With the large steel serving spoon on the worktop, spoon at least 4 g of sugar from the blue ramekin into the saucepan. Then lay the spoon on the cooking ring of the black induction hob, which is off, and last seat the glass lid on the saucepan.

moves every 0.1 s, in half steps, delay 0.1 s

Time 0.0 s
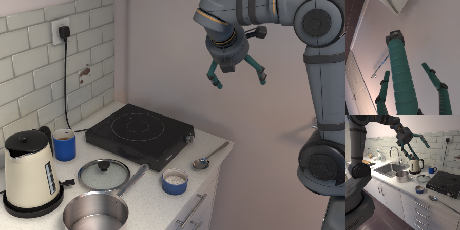C530 R562606505542570558422495562128e580544429

hold
B505500500
B517500500
B533500500
B546500500
B553500500
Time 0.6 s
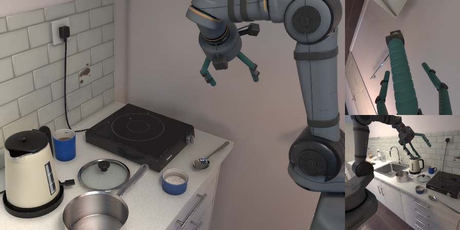C530 R552606510541570558422495562128e569544435

B554500500
B547500500
B535500500
B519500500
hold
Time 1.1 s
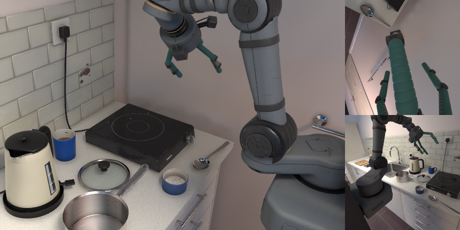C530 R531607522542570558422496563128e549544446

hold
hold
hold
hold
hold
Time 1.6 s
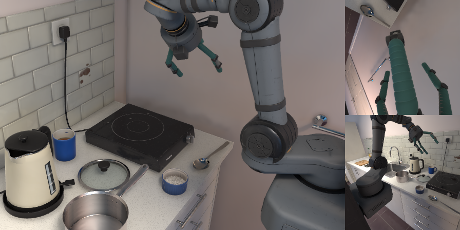C530 R533606521542570558422495562128e550544445

hold
hold
R500504500
R498518500e500518500
R500536500e500536500
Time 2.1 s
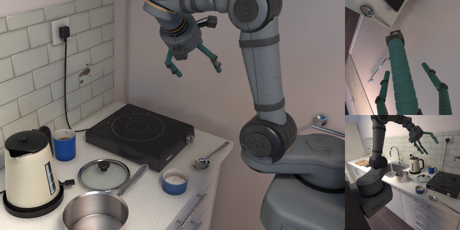C530 R533608521542570558422495562128e550546445

R500548500e500544500
R500552500e498542500
R500546500e500540500
R500540500e500540500
R500534500e502540500
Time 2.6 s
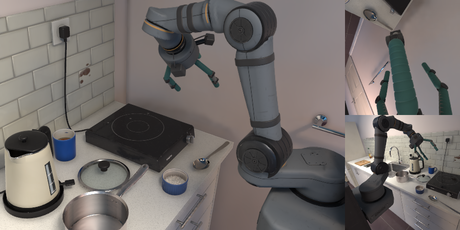C530 R533620521542570558422495562128e549557445

R500524500e502538498
hold
hold
hold
hold
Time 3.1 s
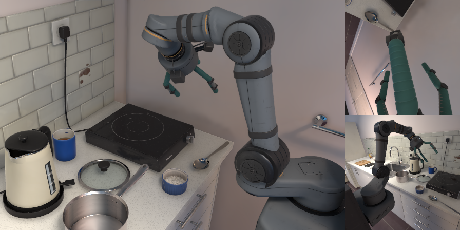C530 R533623521542570558422495562128e550562445

hold
R504508503498502502500
R507516507497506506460
R514532515492512511460
R519546520489518514460
R524556525487522518460
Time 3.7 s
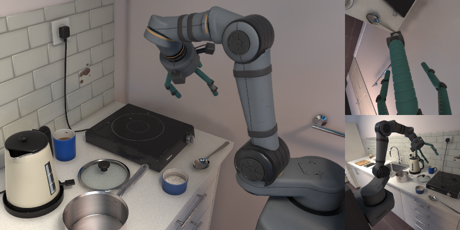C530 R535628523541575552426494567117e550562450

R527562527486524520460
R527564527484526521460
R527564527484526521460
R527562529484526521460
R527564527486526522461
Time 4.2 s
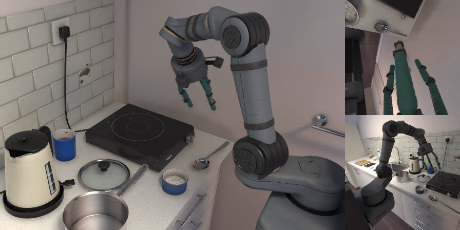C530 R542645530537587531446493584072e551564464

R527564527486524522500
R527564527486524522500
R525562527484526521500
R525562529484526521500
R525562529486524522500
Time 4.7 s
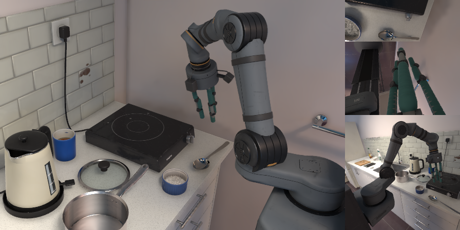C530 R549661537526596513467496594038e554568478

R527564527486524522500
R527562527486526522500
R525562529486526522500
R525562529486526522500
R525564529486526522500
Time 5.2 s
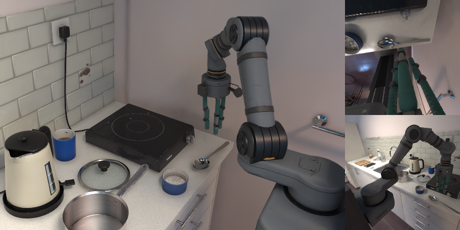C530 R556678544507600494491506599038e561575498

R524564527488522518500
R520564522489518516500
R512560514494514511500
R506554509497508508500
R502538502
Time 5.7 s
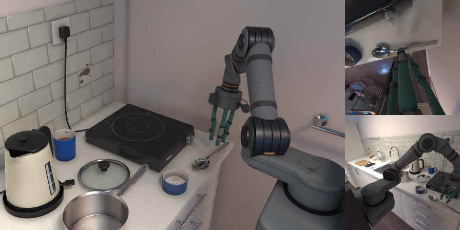C530 R561697551489598483509518598038e572588518

R502524500e499518504
hold
hold
R500500500
hold
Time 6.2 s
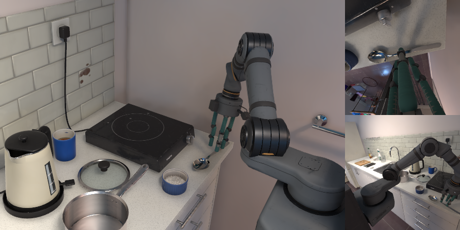C530 R562701551488598483509518598038e572591518

hold
hold
R498506500
R498514498
R498522498500502500500
R500526498
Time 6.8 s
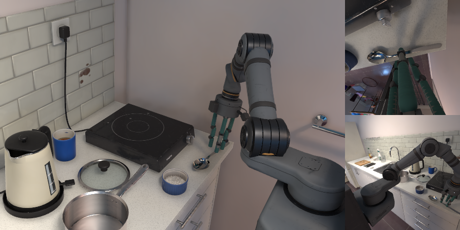C530 R561703551488598483509518598038e572592519

R500526498
R500520500500500500462
R500512500
R500506500
hold
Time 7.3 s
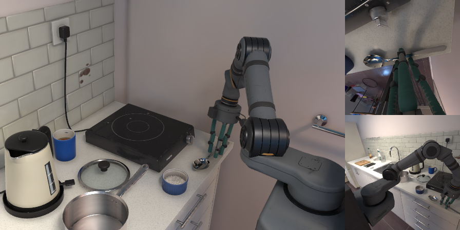C530 R561708550488598483510518598029e572595520

hold
hold
R500492500
R498484498
R497466495502500498500
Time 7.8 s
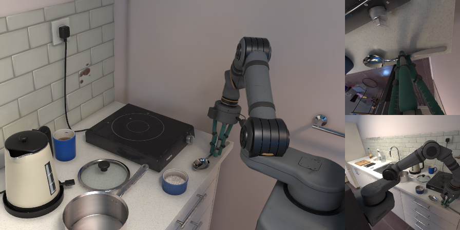C530 R561708550488598483510518598018e572594520

R498450491505502497500
R496430487507504493500
R495416483512504490500
R494404479519506485500
R493398472522510482500
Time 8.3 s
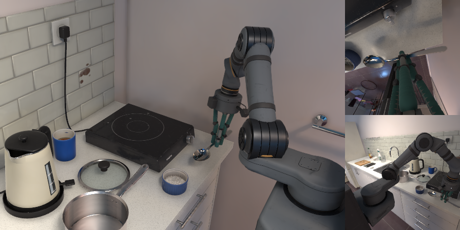C530 R560690547493599492513508599018e568578503

R490400468524510480500
R490408466524510478500
R486426465525510476500
R481446462523510476500
R475468457523510474500
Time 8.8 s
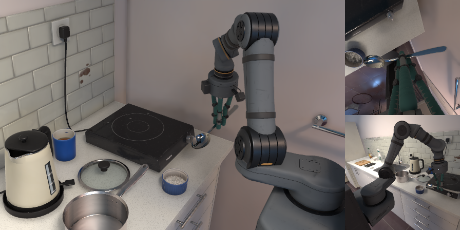C530 R557667539513598516521482596018e560566474

R474482454523512474500
R470492454523510474500
R468496453523510476500
R466498451523510476500
R465500449523510474500
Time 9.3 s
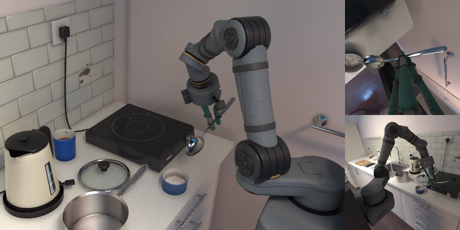C530 R550663526537587534523456587018e548567459

R460502450523510474500
R460504450525510476500
R464506453522510478500
R469506458518508481500e442544475
R477506471510506488500
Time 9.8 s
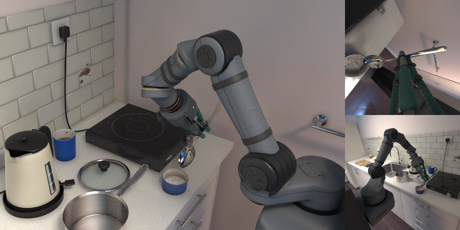C530 R541664514557569546518436574018e534574453

R487504481507504493500
R495502493
R498502500
hold
hold
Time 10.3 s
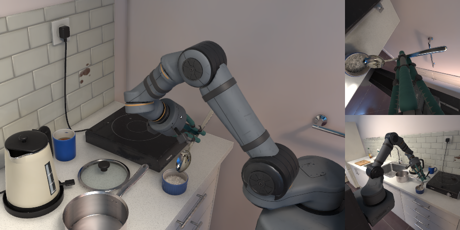C530 R537665510563562548516430570018e527580450

R498504498501500496500
R495508495503500492500
R489518494508502489500
R485526491511504486500
R484532489511504484500
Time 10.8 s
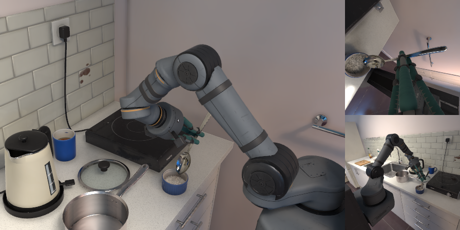C530 R535668509567556549512427567018e521586451

R485534491508502487500
R493530495
R500526498497500504500
R506522503492500511500
R511520508487500518500
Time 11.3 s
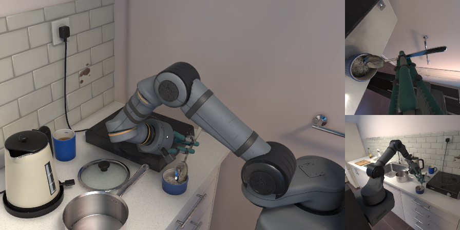C530 R533676507571550550509424564018e516593452

R514520511482500523500
R516520511479500527500
R516522511479500527500
R514524513479500527500
R512526510479500527500
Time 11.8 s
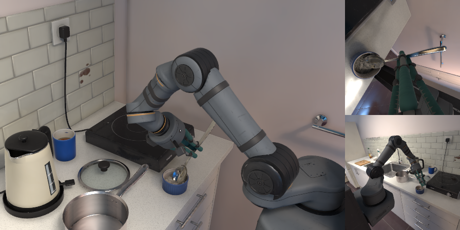C530 R537681510557572539524440576018e528583457

R511528508481500527500
R509528506481502527500
R507530505479500525500
R505528507479500525500
R507526507479500527500
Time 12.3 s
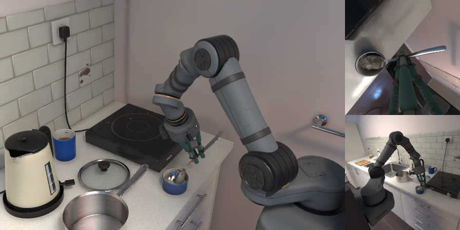C530 R540689512536590524537463585018e538578465

R509522506478500529500
R509518508480500529500
R511516508481500527500
R512516510479500527500
R512514510479500527500
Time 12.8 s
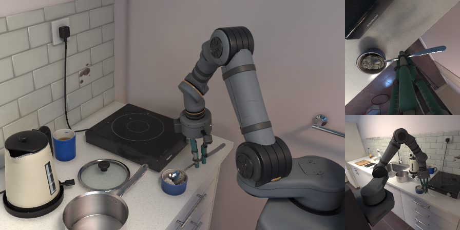C530 R542695514512599506543489590018e549575478

R512514510481500527500
R511512508481500527500
R509508506481500525500
R505504505482500523500
R502502502484500521500
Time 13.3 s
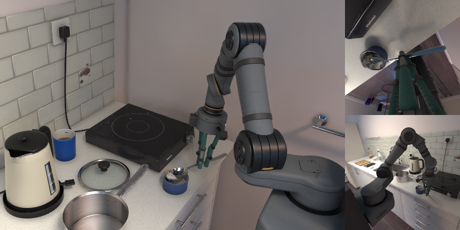C530 R545698516489599488543515589018e560577492

R500498500489500516500
R500496500494500509500
R500498498497500504500
hold
hold
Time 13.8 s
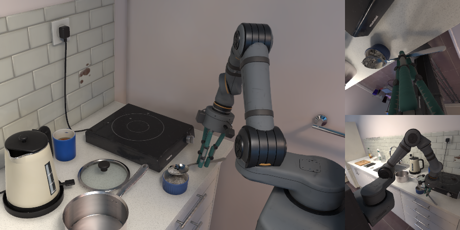C530 R545697516479596481540526588018e564578496

hold
hold
R500490502500498500500
R499480504502496500500
R496464509504492501500
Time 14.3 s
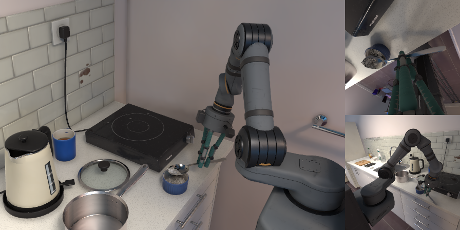C530 R545697516479596481540526588018e564578496

R494448511506490501500
R488438512506486499500
R480436507506484499500
R465448491506484499500
R452462475504482499500
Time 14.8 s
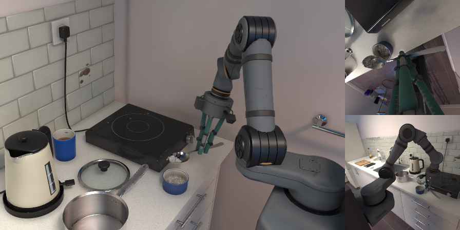C530 R542682519482597485529520594018e562570485

R435478457504480499500
R424490449504480499500
R419494442504482499500
R420494440504480499500e456506451
R420494440502480498500
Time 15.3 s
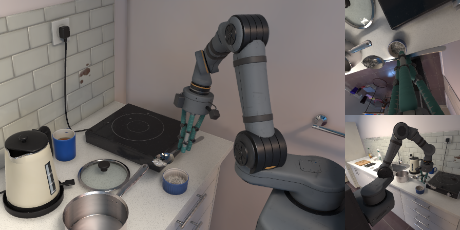C530 R523677507487598486513515598018e551568473

R418494438502480498500
R418494440504480501500
R418494440504480501500
R416494436502480500500
R416494436502480498500
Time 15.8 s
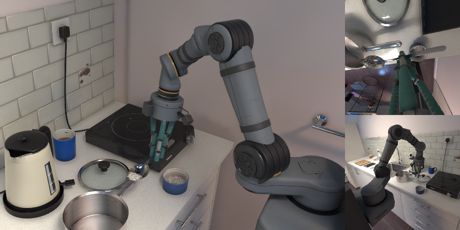C530 R501676490491599488494512599018e539571462

R416494438504482499500
R420494438504482499500
R433494445508484499500
R447492456514488499500
R467492469521492496500
